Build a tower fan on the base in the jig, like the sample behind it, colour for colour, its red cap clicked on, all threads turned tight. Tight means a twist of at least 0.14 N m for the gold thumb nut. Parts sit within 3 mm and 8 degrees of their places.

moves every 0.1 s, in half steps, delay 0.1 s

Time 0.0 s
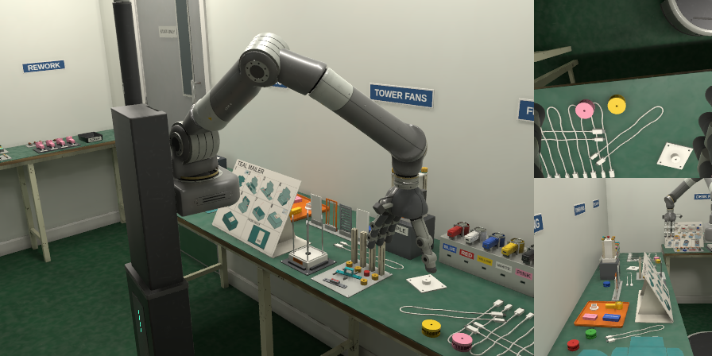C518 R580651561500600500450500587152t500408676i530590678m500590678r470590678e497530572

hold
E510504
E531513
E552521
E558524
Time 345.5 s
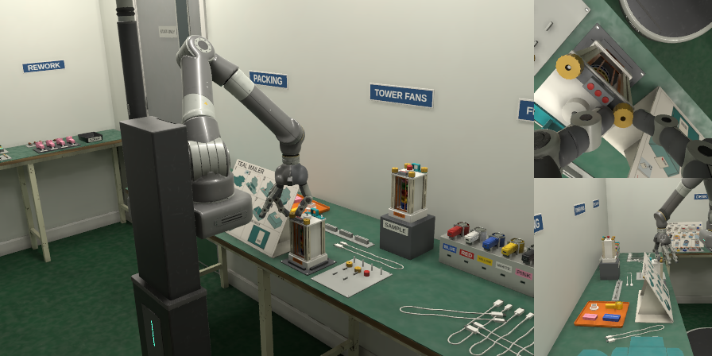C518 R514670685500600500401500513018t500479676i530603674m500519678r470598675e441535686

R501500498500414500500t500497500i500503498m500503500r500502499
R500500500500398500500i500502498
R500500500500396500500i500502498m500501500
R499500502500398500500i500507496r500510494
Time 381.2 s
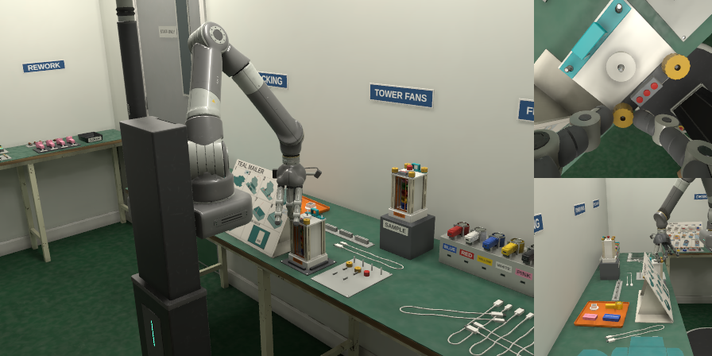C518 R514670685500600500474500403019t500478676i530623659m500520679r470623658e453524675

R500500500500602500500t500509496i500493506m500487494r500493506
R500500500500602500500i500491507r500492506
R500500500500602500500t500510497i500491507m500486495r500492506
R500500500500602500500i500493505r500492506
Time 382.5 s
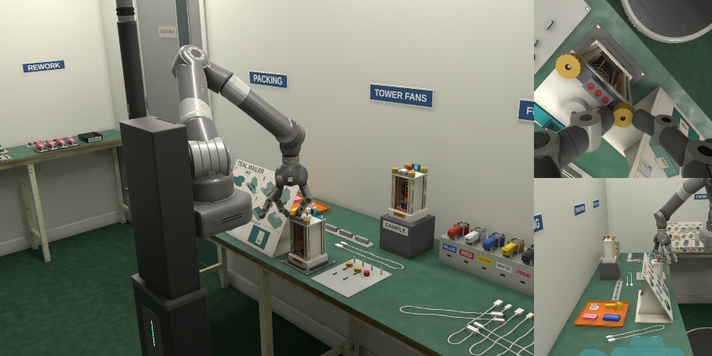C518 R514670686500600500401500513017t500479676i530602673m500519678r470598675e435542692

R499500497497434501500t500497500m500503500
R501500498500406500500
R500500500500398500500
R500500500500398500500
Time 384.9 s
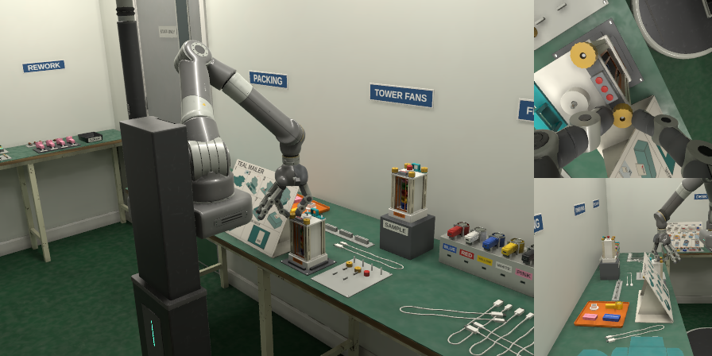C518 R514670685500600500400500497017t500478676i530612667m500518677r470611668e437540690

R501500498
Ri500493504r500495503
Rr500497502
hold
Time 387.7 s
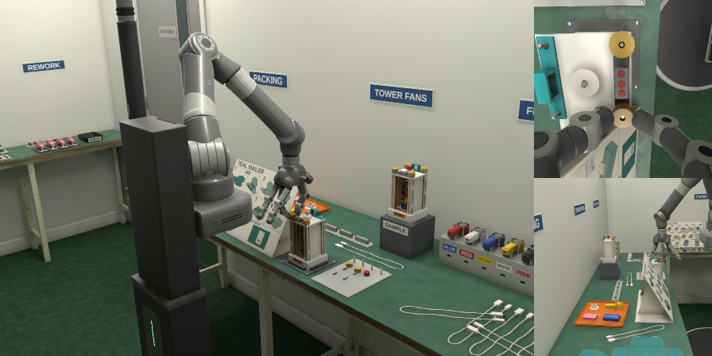C518 R514670685500600500413500450017t500479675i530617663m500519677r470615665e444532684

R500498500500602500500i500492505r500492505
R500500500500578500500i500492505
R500500500500536500500i500492505r500497502
Ri500492505r500495503
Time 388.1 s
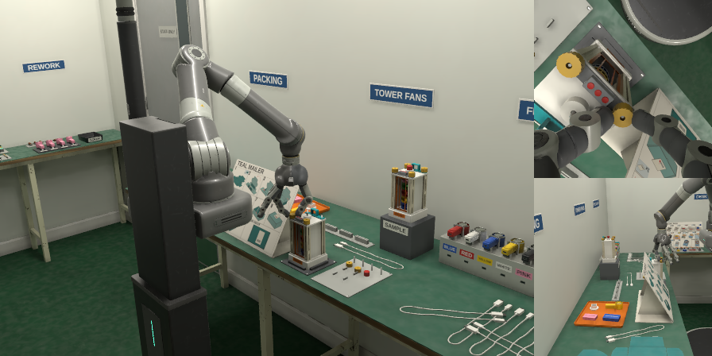C518 R514670686500600500401500513017t500479675i530607669m500518677r470606671e436542692

Rt500508497i500492505m500489496
Rt500509497i500492504m500487495r500497501
Rt500505499i500498501m500493498r500501499
Rt500501500i500505497m500499500r500504498
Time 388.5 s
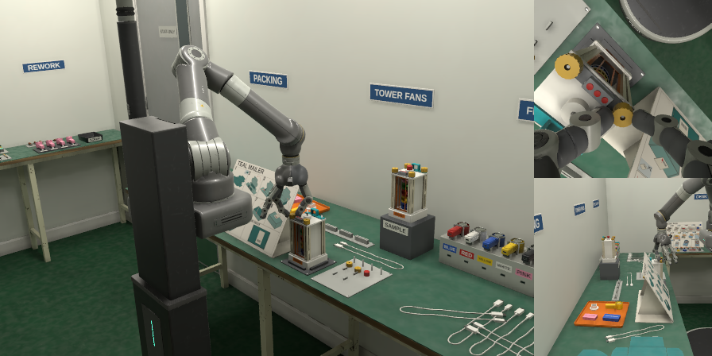C518 R514670686500600500401500513017t500479675i530598675m500519677r470602673e435542692

R501500498500476500500t500498500i500506497m500501500
R501500498500434500500m500502500
R501500498500408500500
R500500500500400500500
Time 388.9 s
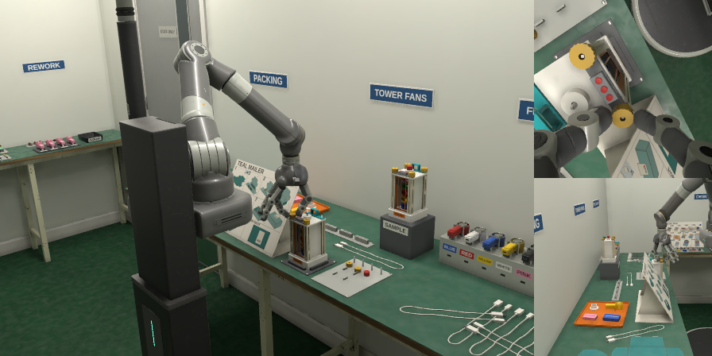C518 R514670685500600500402500480021t500477676i530603672m500521678r470606671e438539690

R500500500500398500500
R500498500500396500500
R500498500500398500500
R500500500500398500500
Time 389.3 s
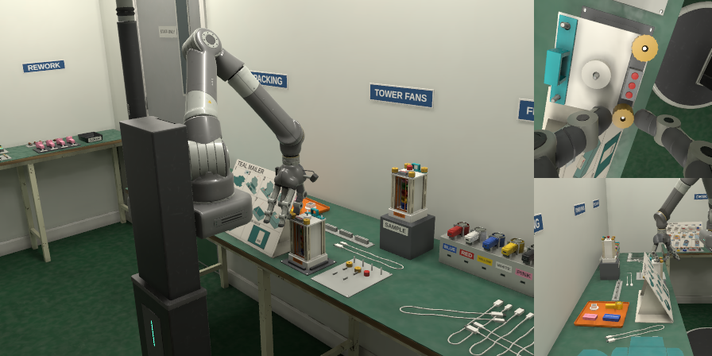C518 R514670685500600500445500416022t500476676i530604672m500521678r470606671e447529681

R500500500500422500500i500503498r500502499
R500498500500464500500i500506496r500505497
hold
hold
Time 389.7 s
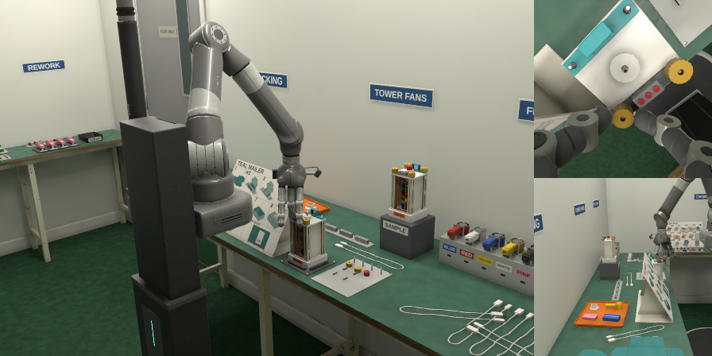C518 R514670685500600500489500401022t500477676i530607670m500521678r470609669e453524675

Rr500502499
Ri500515489m500499500r500514488
R500502500t500503499i500513491m500495498r500513490
R500502500500516500500t500506498i500504498m500489496r500508494
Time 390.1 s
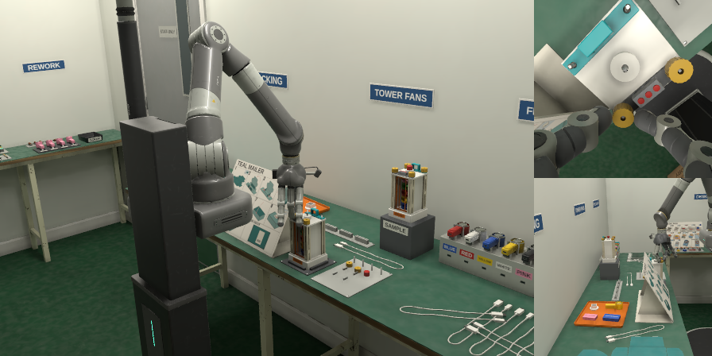C518 R514670685500600500488500401021t500477675i530617663m500521678r470615665e453524675

R500500500500544500500t500509497i500492506m500486495r500498501
R500500500500562500500i500492506r500492506
R500500500500568500500i500493505r500492506
R502500501500570500500i500492505r500492505
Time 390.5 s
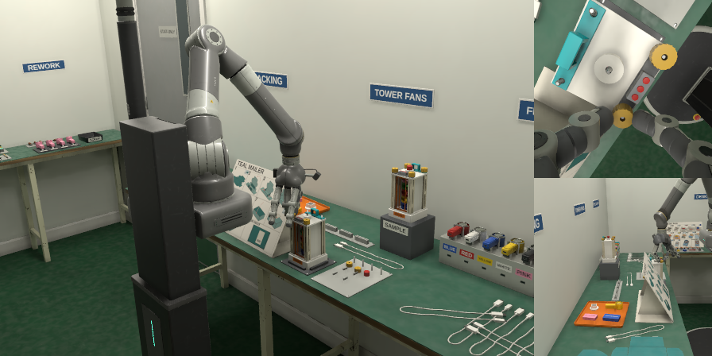C518 R514671685500600500454500411017t500478675i530613666m500519677r470615665e450527678

R500500500500568500500i500492505r500492505
R500498500500568500500i500492505r500492505
R500500500500568500500i500492504r500492505
R500500500500568500500r500492504
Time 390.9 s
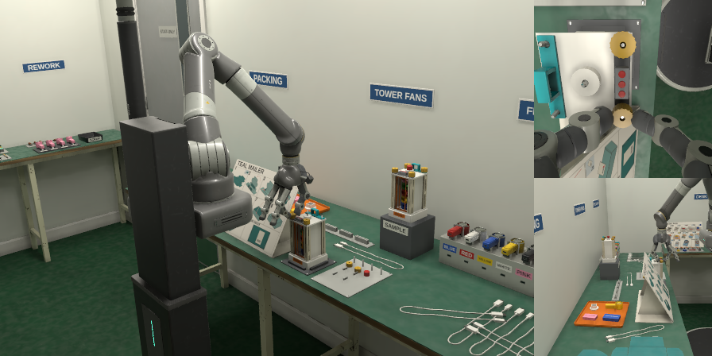C518 R514670685500600500419500441017t500478675i530605671m500518677r470606671e444532684

R500498500500568500500i500495502
R501500498500568500500t500508497i500495502r500496502
R501500498500568500500i500495502r500496502
R501500498500552500500
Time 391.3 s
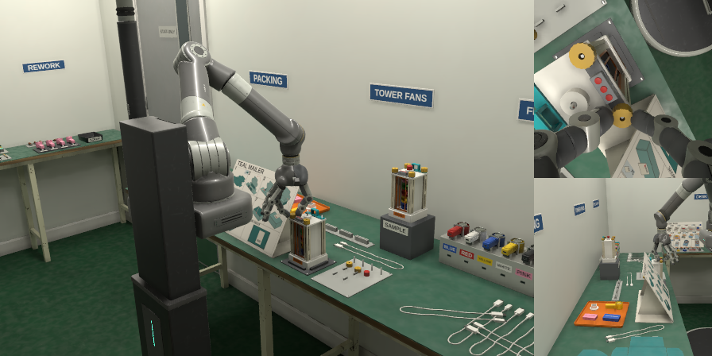C518 R514671685500600500400500497016t500479675i530597675m500518677r470598675e437540690

R500500500500524500500
hold
hold
Rt500506498m500491497
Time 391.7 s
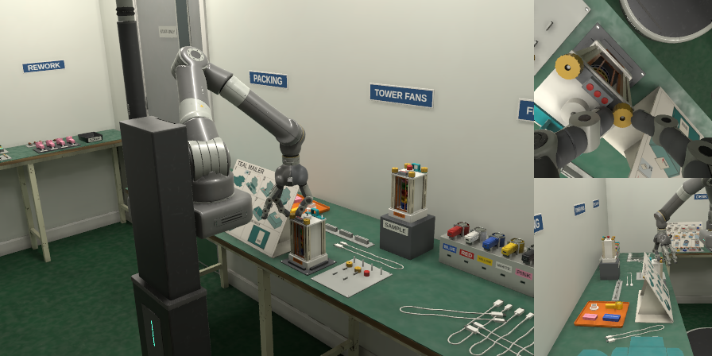C518 R514670686500600500401500514016t500479675i530595676m500518677r470595676e435543693

R499500497500492500500t500502499m500497499
R499500497500456500500t500499500m500501500e521472482
R501500498500420500500t500499500
R501500498500402500500m500501500
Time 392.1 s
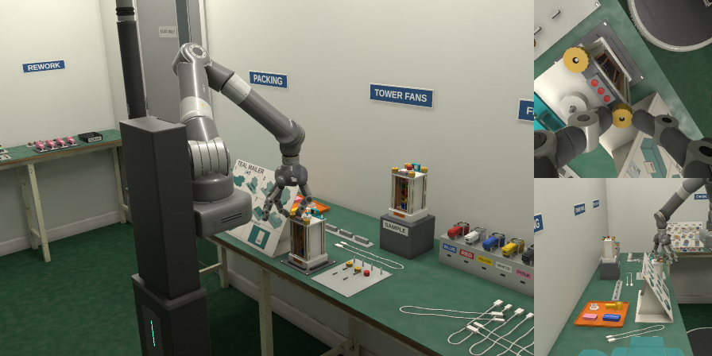C518 R514670685500600500400500490019t500477675i530595676m500519677r470595676e437540691

R500500500500398500500
R499500502500398500500
R500500500500400500500
R500498500500400500500
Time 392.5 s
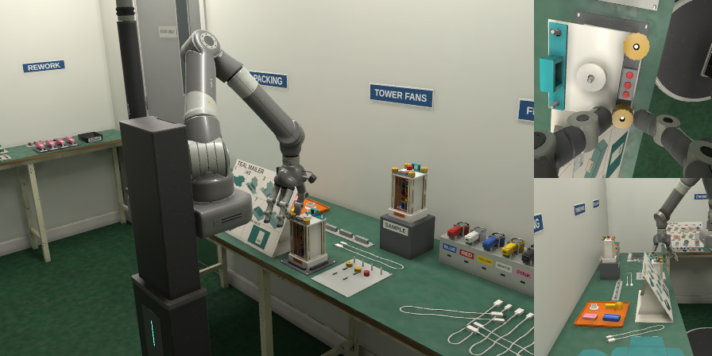C518 R514671685500600500437500423020t500477675i530594676m500520677r470595676e446530683

R500498500500406500500
R500500500500442500500
R500500500
R500500500500498500500
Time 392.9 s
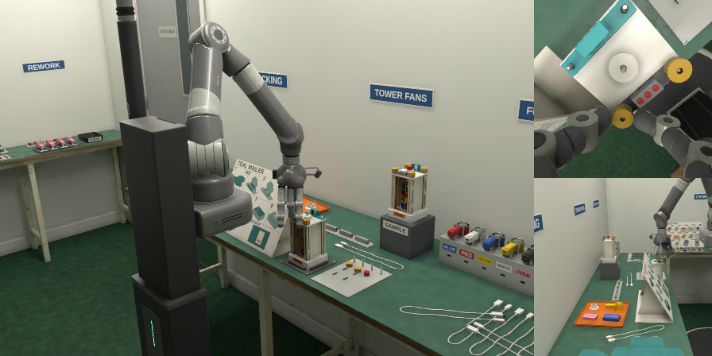C518 R515671685500600500487500401020t500477675i530594676m500520677r470595676e453524676

hold
hold
R498500499t500499500i500530481m500501500r500529481
Rt500507498i500527484m500488496r500526484
Rt500515494i500514492m500476490r500513491
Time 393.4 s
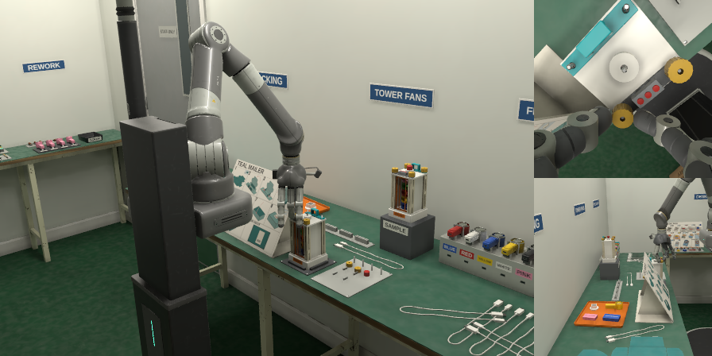C518 R514671685500600500487500401021t500477675i530601673m500521677r470602673e453524676

Rt500521492i500494504m500469485r500496503
Ri500492506r500492506
Rt500520492i500492506m500470486r500492505
Ri500492505r500492505
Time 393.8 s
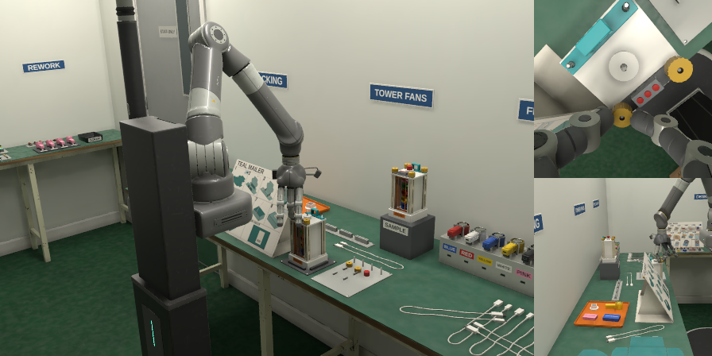C518 R514671685500600500487500401015t500479674i530614666m500517676r470614665e453524675

Ri500494504r500492505
R500498500498504499500i500497501r500492505
R500498500498518499500i500497502m500470485r500493504
R500500500500532500500
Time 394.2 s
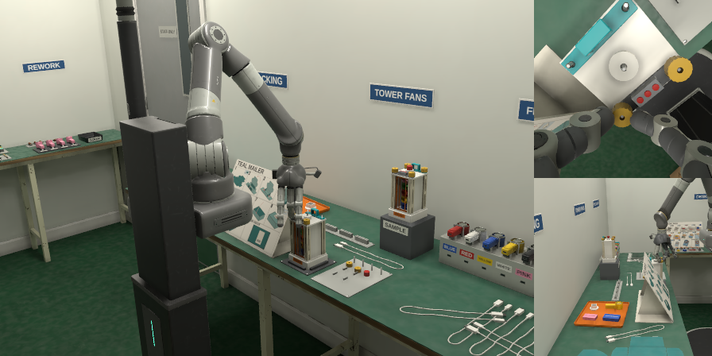C518 R514670685500600500486500401015t500479674i530605672m500517677r470603672e453524676

R500500500500536500500i500495503
R503498499500538500500t500515495i500498501m500477490r500497501
R502498501500538500500t500509497i500498501m500485494r500496502
R500500500500538500500i500498501m500486494
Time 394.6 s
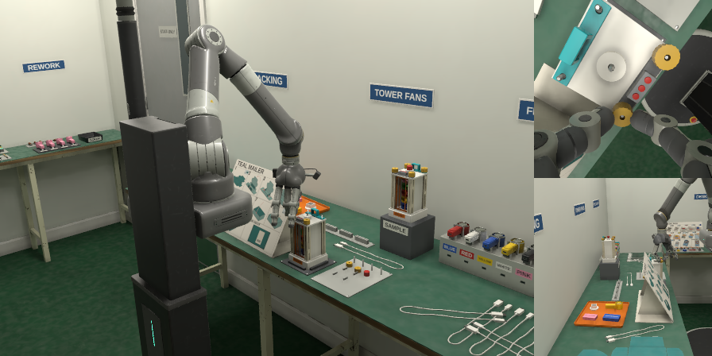C518 R514670685500600500461500408015t500479675i530601674m500517677r470599675e450527679

R501500498500538500500t500508497m500487495r500497501
R503500499500536500500t500509497i500499500m500486495r500499500
R501500498500526500500t500512496m500482493
R501500498500518500500t500514495i500499500m500479491
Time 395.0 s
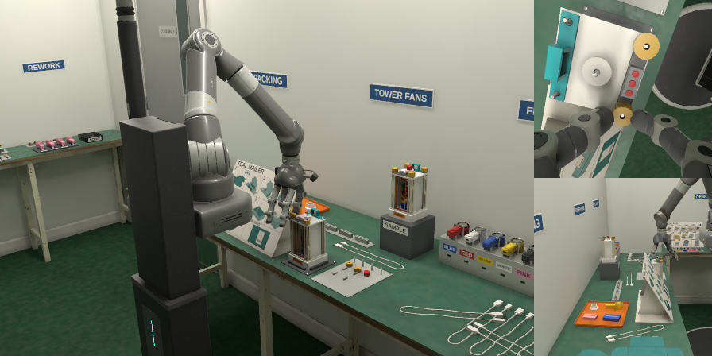C518 R514670685500600500436500423016t500479675i530599675m500518677r470594677e446529682

R501500498500514500500t500516494i500498501m500476489
R501500498500512500500t500518493i500497501m500473487r500499500
R501502498500512500500t500520492i500497501m500470485
R501502498499516502500
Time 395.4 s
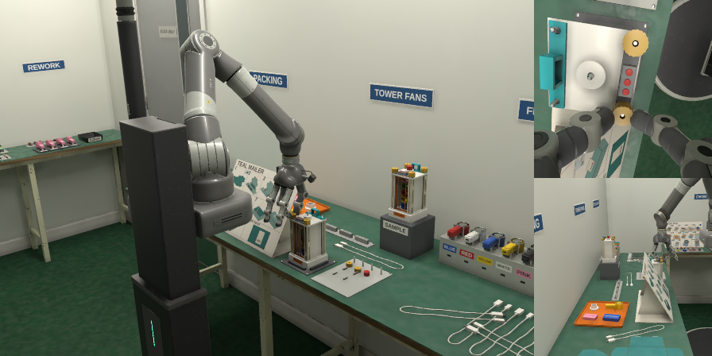C518 R514670685500600500429500430015t500479675i530598675m500517677r470595676e445531683

R501500498499524502500i500498501
R501500498500532500500
R501500498500538500500
R501502498500540500500
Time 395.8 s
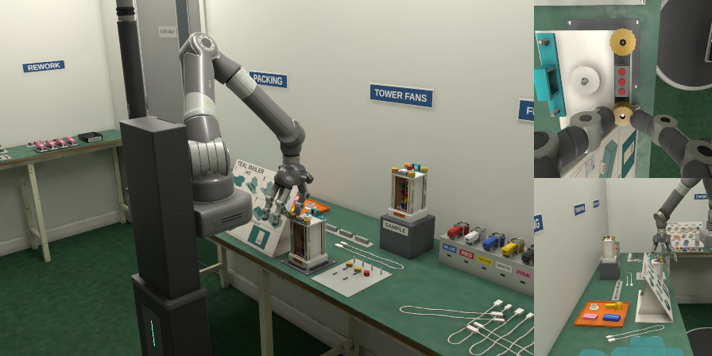C518 R514670686499600500417500444015t500479675i530595676m500517677r470594676e443533685

R501502498500538500500
R501500498498536499500
R501500498498528499500
R501502498500518500500
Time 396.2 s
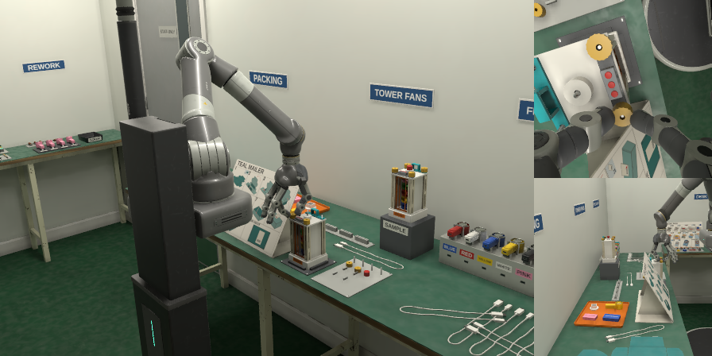C518 R514670685500600500405500470014t500480675i530594677m500517677r470594676e440537688

R501502498500514500500
R501502498499514502500
R501502498499514502500
R501502498500512500500
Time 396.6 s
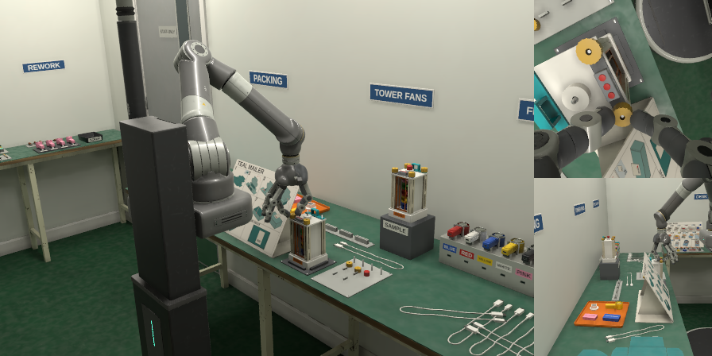C518 R514670686500600500402500482014t500480675i530594677m500517677r470594676e438539690

R499502497500508500500
hold
hold
hold
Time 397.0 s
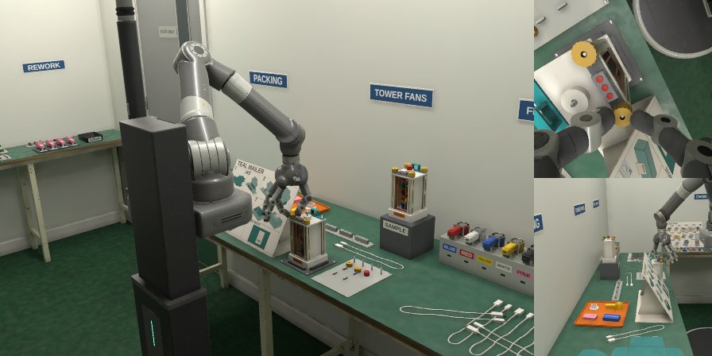C518 R514670686500600500401500487014t500480675i530594677m500517677r470594676e437539690

hold
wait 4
R500500500500500500500
hold
hold
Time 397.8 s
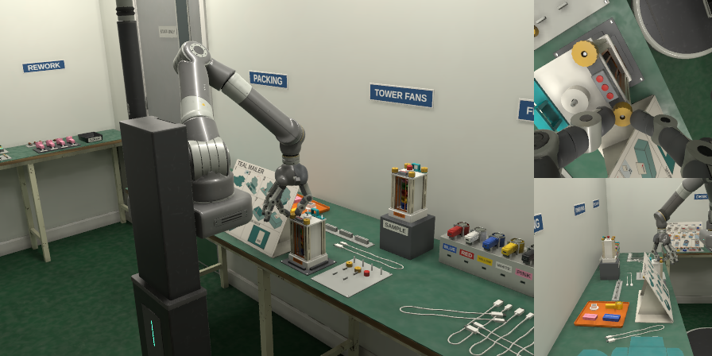C518 R514670686500600500401500487014t500480675i530594677m500517677r470594676e437539690

hold
Rt500512495m500481492
Rt500502499m500496499
Rt500499500m500501500
Rt500498500m500502500
Rt500498500
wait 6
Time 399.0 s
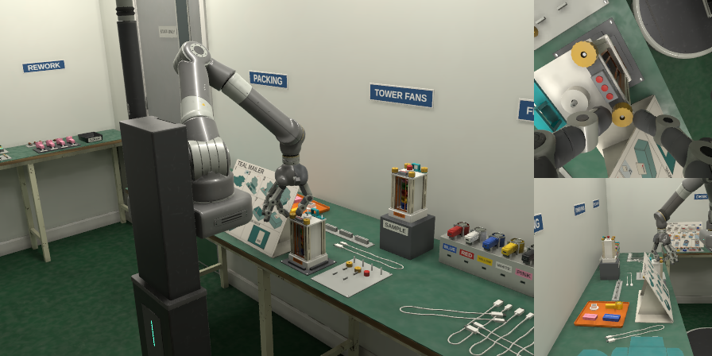C518 R514670686500600500401500487021t500477675i530594677m500520677r470594676e437539690

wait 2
R500502500500494500500
R500502500500464500500
R500500500500432500500
R501500498500418500500t500501500
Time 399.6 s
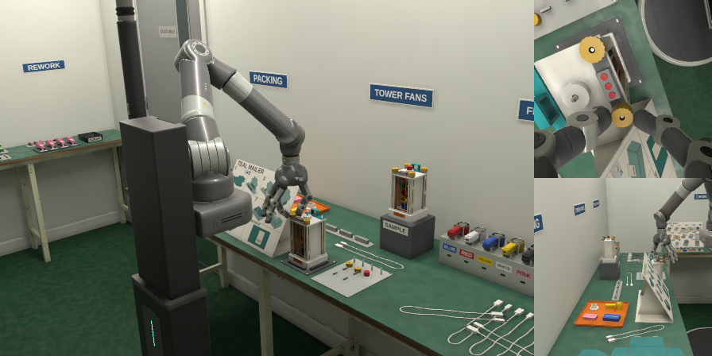C518 R514671686500600500405500469021t500476675i530594677m500520677r470594676e439538689

R500500500500416500500
R500500500500416500500
R500498500500416500500
R500498500500416500500
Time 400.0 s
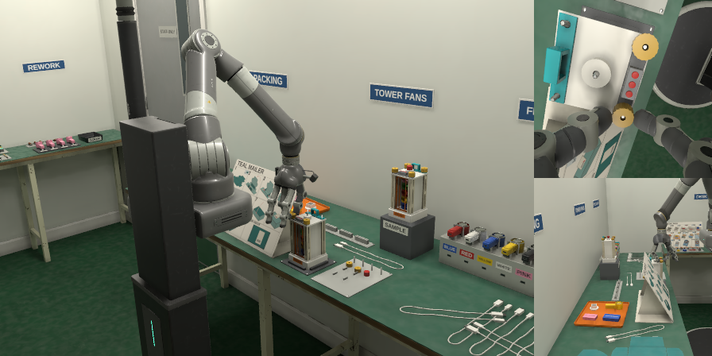C518 R514671686500600500444500417020t500477675i530594677m500521677r470594676e446530682

R500500500500422500500
R502500501500452500500m500499499
hold
hold
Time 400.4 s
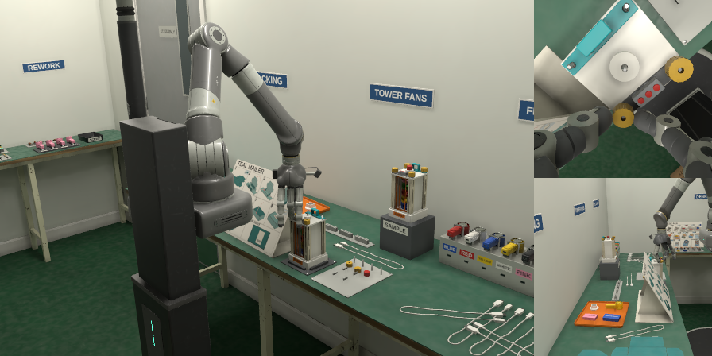C518 R514671686500600500487500401021t500477675i530594677m500521677r470594676e452525676

hold
Rt500502501i500530480m500502501r500531481
Rt500503501
Rt500503501
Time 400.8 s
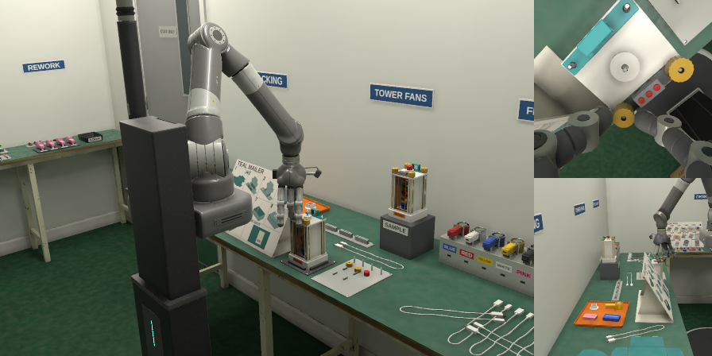C518 R514671686500600500486500401021t500477675i530601673m500521677r470601673e453525676

R499500497t500500499m500499500
R499500497t500507497i500499501m500487496r500499501
Rt500516493i500496504m500475489r500494505
Rt500522491i500493506m500468485r500493506
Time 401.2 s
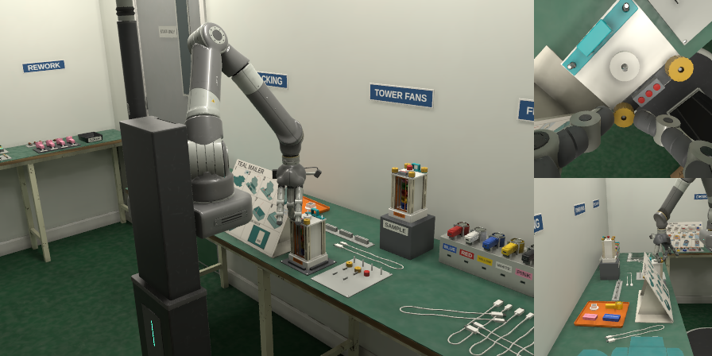C518 R514670685500600500486500401018t500479675i530623658m500520677r470624658e452525676

Rt500521491i500492506r500492506
R500500500500502500500t500521491i500492506r500492506
R500498500500514500500i500492505m500469485r500492506
R500498500500530500500i500492505r500492505
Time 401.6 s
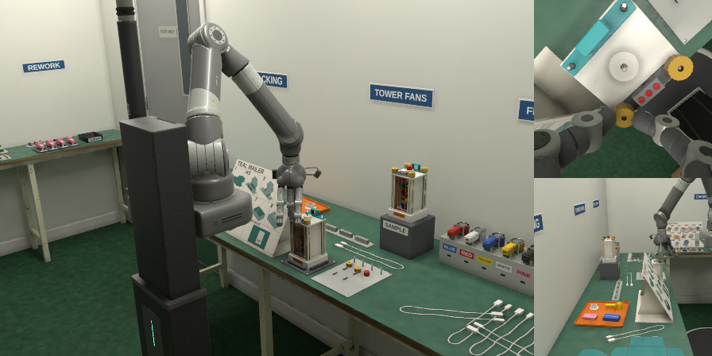C518 R514671685500600500484500401015t500481675i530614665m500519677r470613666e452525676

R500500500500536500500i500492505r500492505
R500500500500536500500i500492505r500493504
R500498500500538500500i500492505r500493504
R501500498500536500500i500492504r500494503
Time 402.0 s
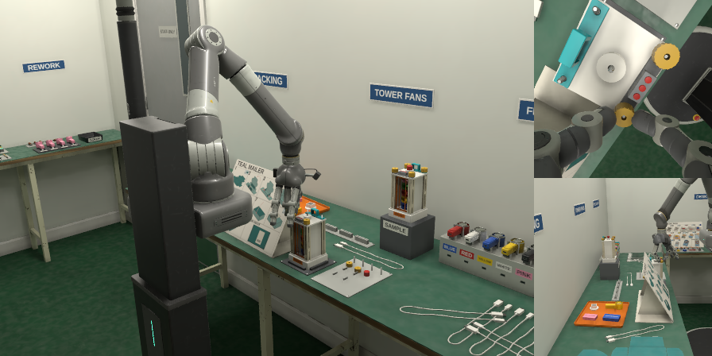C518 R514670686500600500461500408015t500481675i530605671m500519677r470605671e450527679

R498500499499526502500i500492504r500495502
R499500497499518502500r500496502
R501500498500514500500r500496502
R500500500500494500500
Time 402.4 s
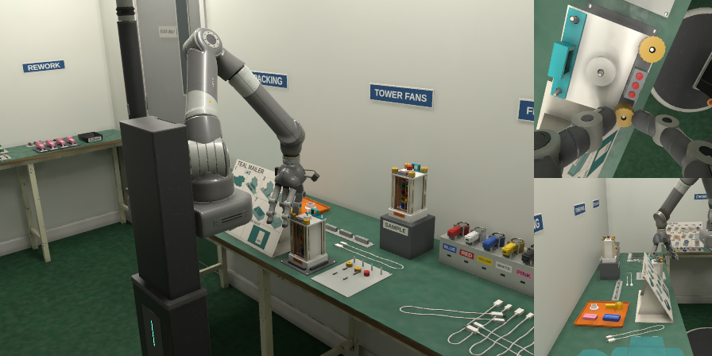C518 R515670686500600500442500418015t500481675i530596676m500519677r470598675e448529681

hold
hold
hold
hold
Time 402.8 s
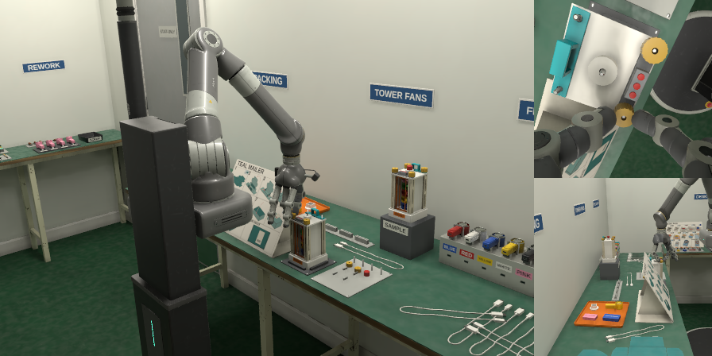C518 R514670686500600500446500416015t500481675i530595676m500519677r470596676e448529681

Rt500511496m500484494
Rt500501500m500499500
Rt500498500m500501500
Rt500497500m500502500
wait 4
R499500497t500501500
R499500497500496500500
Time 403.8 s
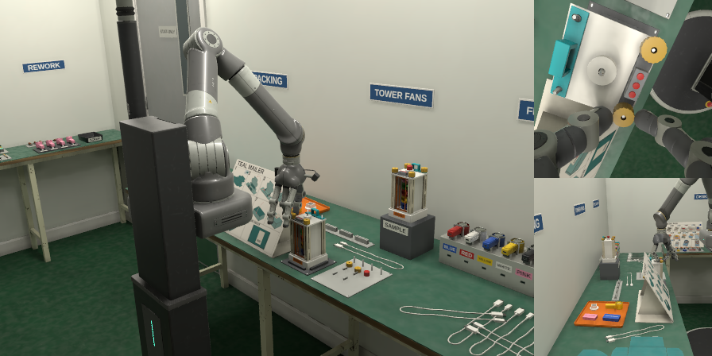C518 R514670686499600500446500416021t500477675i530595676m500522677r470596676e448529681

R499500497501476498500m500499500
R500500500501454498500
R500500500500446500500t500501499
R500500500498448499500
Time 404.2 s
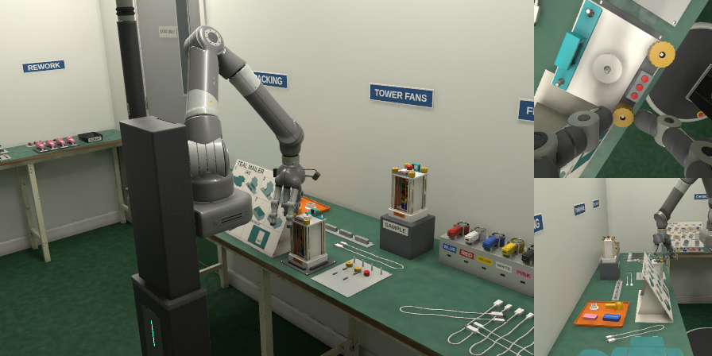C518 R514670685500600500462500408021t500477675i530595676m500521677r470596676e450527679

R498498499500468500500
R498498499t500502499m500499499
R501500498500498500500
hold
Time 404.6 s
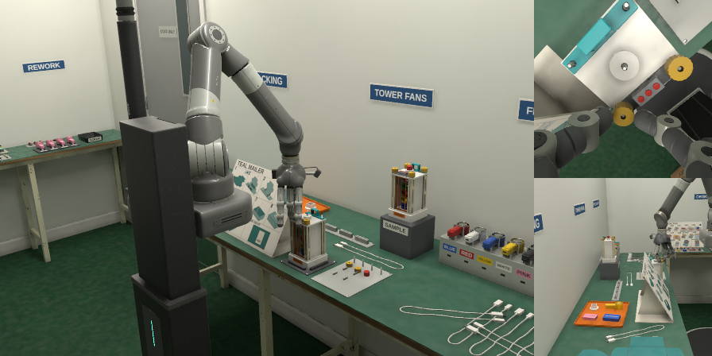C518 R514670685500600500486500401020t500478675i530595676m500521677r470596676e453524676

R500500500t500501500i500529481m500497500r500529481
Rt500507498i500523486m500486496r500523486
Rt500508498i500508495r500507495
Ri500492505r500495504
